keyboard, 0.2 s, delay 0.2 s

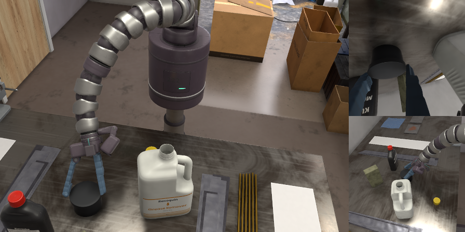R -219 986 708, 22 75 -62, 97 -14 18, 108. Camera 1951, 3 66 75, 100 -5 0

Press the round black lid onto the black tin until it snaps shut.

> a1 r12 s1 k1 j3 x10
